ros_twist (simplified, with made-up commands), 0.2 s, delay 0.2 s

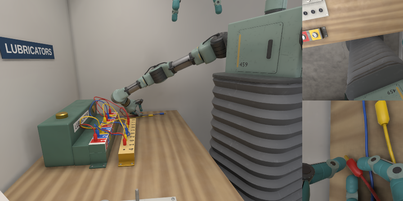R 324 -667 18, -69 -35 -64, 57 28 -77, 21, tips 0 -20 146, 15 7 146, -17 8 146. L 383 -20 518, 0 0 -100, 0 -100 0, 142, tips 0 82 147, 71 -41 147, -71 -41 147. Base. Camera 713 440 384, -39 -89 -23, -91 40 -3

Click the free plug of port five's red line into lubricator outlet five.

right_twist: {linear: {x: 0.000, y: 0.000, z: 0.000}, angular: {x: 0.00, y: 0.00, z: 0.00}}
right_gripper: {position: 0.012}
right_thumb: {thumb_x: 0.000, thumb_y: 0.011, thumb_z: 0.000}
right_index: {index_x: -0.081, index_y: -0.046, index_z: -0.036}
right_middle: {middle_x: 0.000, middle_y: 0.000, middle_z: 0.000}
left_twist: {linear: {x: 0.000, y: 0.000, z: 0.000}, angular: {x: 0.00, y: 0.00, z: 0.00}}
left_gripper: {position: 0.142}
left_thumb: {thumb_x: 0.000, thumb_y: 0.000, thumb_z: 0.000}
left_index: {index_x: 0.000, index_y: 0.000, index_z: 0.000}
left_middle: {middle_x: 0.000, middle_y: 0.000, middle_z: 0.000}
cmd_vel: {linear: {x: 0.000, y: 0.000}, angular: {z: 0.00}}
